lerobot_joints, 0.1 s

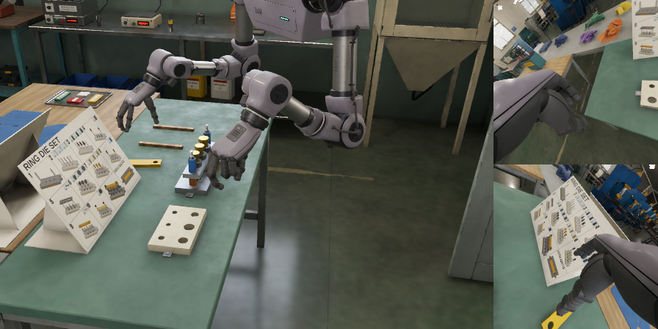R joints -19 14 123 10 -64 8, 382 -310 204, 3 4 -100, 100 1 3, 96, tips 15 -12 123, 25 101 126, 5 106 125, -16 107 122, -40 102 103. L joints -1 13 129 10 -91 8, 439 311 314, 0 0 -100, -100 0 0, 36, tips 15 -21 124, 23 -72 125, 5 -72 126, -11 -40 66, -27 -37 59. Torso joints 673. Base. Camera 954 1098 869, -51 -71 -48, -82 58 2
{"right_j1.pos": -19.2, "right_j2.pos": 13.9, "right_j3.pos": 123.3, "right_j4.pos": 10.3, "right_j5.pos": -64.4, "right_j6.pos": 8.1, "right_grip.pos": 100, "right_thumb_x.pos": 14.6, "right_thumb_y.pos": -11.7, "right_thumb_z.pos": 123.1, "right_index_x.pos": 25.5, "right_index_y.pos": 101.1, "right_index_z.pos": 125.8, "right_middle_x.pos": 5.0, "right_middle_y.pos": 106.5, "right_middle_z.pos": 125.4, "right_ring_x.pos": -16.1, "right_ring_y.pos": 106.7, "right_ring_z.pos": 122.2, "right_little_x.pos": -39.7, "right_little_y.pos": 102.1, "right_little_z.pos": 103.0, "left_j1.pos": -0.6, "left_j2.pos": 13.4, "left_j3.pos": 129.0, "left_j4.pos": 10.5, "left_j5.pos": -90.9, "left_j6.pos": 8.4, "left_grip.pos": 38, "left_thumb_x.pos": 15.0, "left_thumb_y.pos": -21.2, "left_thumb_z.pos": 124.1, "left_index_x.pos": 22.8, "left_index_y.pos": -72.4, "left_index_z.pos": 125.4, "left_middle_x.pos": 5.0, "left_middle_y.pos": -72.1, "left_middle_z.pos": 125.5, "left_ring_x.pos": -11.3, "left_ring_y.pos": -39.9, "left_ring_z.pos": 66.1, "left_little_x.pos": -27.0, "left_little_y.pos": -37.3, "left_little_z.pos": 59.5, "t1.pos": 672.8, "forward.pos": 0.0, "left.pos": 0.0, "turn_left.pos": 0.0}

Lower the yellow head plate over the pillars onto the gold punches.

{"right_j1.pos": -19.9, "right_j2.pos": 24.5, "right_j3.pos": 123.4, "right_j4.pos": 19.7, "right_j5.pos": -62.1, "right_j6.pos": 9.0, "right_grip.pos": 87, "right_thumb_x.pos": 14.6, "right_thumb_y.pos": 0.3, "right_thumb_z.pos": 125.1, "right_index_x.pos": 25.5, "right_index_y.pos": 97.1, "right_index_z.pos": 125.8, "right_middle_x.pos": 5.0, "right_middle_y.pos": 99.5, "right_middle_z.pos": 125.4, "right_ring_x.pos": -15.1, "right_ring_y.pos": 98.7, "right_ring_z.pos": 122.1, "right_little_x.pos": -38.7, "right_little_y.pos": 97.1, "right_little_z.pos": 106.0, "left_j1.pos": -0.5, "left_j2.pos": 13.2, "left_j3.pos": 129.0, "left_j4.pos": 10.3, "left_j5.pos": -90.9, "left_j6.pos": 8.3, "left_grip.pos": 38, "left_thumb_x.pos": 15.1, "left_thumb_y.pos": -21.4, "left_thumb_z.pos": 124.5, "left_index_x.pos": 23.1, "left_index_y.pos": -71.7, "left_index_z.pos": 125.5, "left_middle_x.pos": 5.0, "left_middle_y.pos": -71.9, "left_middle_z.pos": 125.6, "left_ring_x.pos": -11.3, "left_ring_y.pos": -39.7, "left_ring_z.pos": 66.0, "left_little_x.pos": -27.1, "left_little_y.pos": -37.3, "left_little_z.pos": 59.3, "t1.pos": 672.8, "forward.pos": 0.0, "left.pos": 0.0, "turn_left.pos": 0.0}
